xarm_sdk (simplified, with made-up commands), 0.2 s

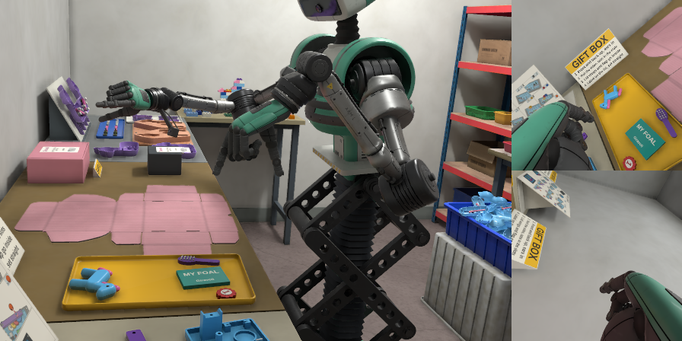R 675 -15 263, 94 18 -29, -2 88 47, 72, tips 15 -12 123, 15 106 124, 6 43 74, -9 40 66, -21 39 60. L 372 466 241, 0 0 -100, -100 0 0, 72, tips 15 12 123, 16 -105 124, 6 -44 74, -10 -40 66, -21 -39 60. Base. Camera 546 1434 495, -18 -95 -25, -98 17 6
right.set_servo_cartesian([675.3, -14.9, 262.9, 122.3, 56.6, 128.7])
right.set_gripper_position(636)
right.move_thumb(15.1, -12.3, 123.0)
right.move_index(15.3, 105.6, 123.7)
right.move_middle(6.1, 43.4, 74.2)
right.move_ring(-9.5, 40.0, 66.3)
right.move_little(-21.0, 38.6, 60.0)
left.set_servo_cartesian([372.0, 465.9, 240.9, 179.8, 0.0, -90.0])
left.set_gripper_position(635)
left.move_thumb(15.1, 12.3, 123.0)
left.move_index(15.6, -105.3, 123.8)
left.move_middle(6.1, -43.5, 74.5)
left.move_ring(-10.4, -40.4, 66.4)
left.move_little(-21.4, -38.8, 59.9)
base.move(0.0, 0.0, 0.0)

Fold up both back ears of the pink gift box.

right.set_servo_cartesian([664.8, -38.3, 214.8, 145.3, 50.9, 146.4])
right.set_gripper_position(635)
right.move_thumb(14.9, -12.0, 123.1)
right.move_index(15.6, 105.6, 124.2)
right.move_middle(6.5, 43.2, 74.2)
right.move_ring(-9.5, 40.0, 66.1)
right.move_little(-20.8, 38.6, 60.0)
left.set_servo_cartesian([371.9, 465.9, 241.1, 179.9, 0.0, -90.0])
left.set_gripper_position(636)
left.move_thumb(15.0, 12.0, 123.1)
left.move_index(15.9, -105.7, 124.2)
left.move_middle(6.5, -43.1, 75.2)
left.move_ring(-10.5, -40.5, 67.0)
left.move_little(-21.0, -38.8, 59.2)
base.move(0.0, -0.1, 0.0)
